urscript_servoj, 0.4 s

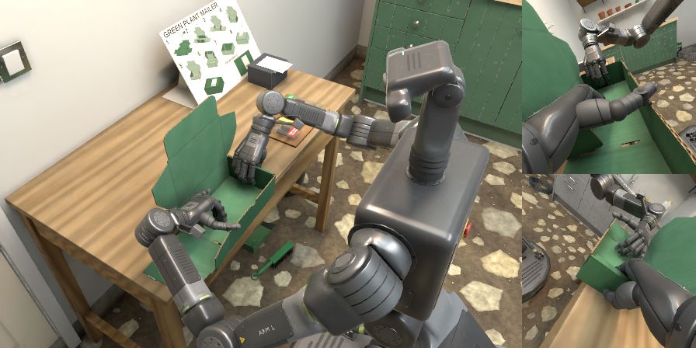R joints 51 32 -37 92 86 -88 -51, 471 -119 870, -1 8 -100, -4 100 8, 4, tips 15 44 122, 21 63 125, 4 64 124, -12 63 121, -27 65 109. L joints 43 24 -28 84 95 -85 -44, 460 65 861, -26 -41 -87, -19 91 -37, 14, tips 108 -30 73, 21 -57 126, 4 -61 125, -12 -66 121, -39 -120 89. Torso joints 254. Base. Camera -45 657 1767, 39 -61 -69, -85 -53 0
servoj([0.8976, 0.5585, -0.6463, 1.6022, 1.5089, -1.5340, -0.8908]) # right
rq_move(245) # right
set_thumb([0.015, 0.044, 0.122]) # right
set_index([0.021, 0.063, 0.125]) # right
set_middle([0.004, 0.064, 0.124]) # right
set_ring([-0.012, 0.063, 0.121]) # right
set_little([-0.027, 0.065, 0.109]) # right
servoj([0.7444, 0.4142, -0.4814, 1.4575, 1.6526, -1.4772, -0.7739]) # left
rq_move(217) # left
set_thumb([0.108, -0.030, 0.073]) # left
set_index([0.021, -0.057, 0.126]) # left
set_middle([0.004, -0.061, 0.125]) # left
set_ring([-0.012, -0.066, 0.121]) # left
set_little([-0.039, -0.120, 0.089]) # left
set_torso([0.254])
set_base([0.000, 0.000, 0.0000])

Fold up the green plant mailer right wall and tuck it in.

servoj([0.8194, 0.5644, -0.5694, 1.5747, 1.6013, -1.4715, -0.9829]) # right
rq_move(255) # right
set_thumb([0.016, 0.054, 0.119]) # right
set_index([0.021, 0.058, 0.123]) # right
set_middle([0.004, 0.061, 0.123]) # right
set_ring([-0.012, 0.061, 0.120]) # right
set_little([-0.027, 0.064, 0.108]) # right
servoj([0.7339, 0.4055, -0.4788, 1.4262, 1.6657, -1.4799, -0.7943]) # left
rq_move(214) # left
set_thumb([0.105, -0.029, 0.078]) # left
set_ring([-0.012, -0.066, 0.122]) # left
set_base([0.000, 0.000, 0.0001])
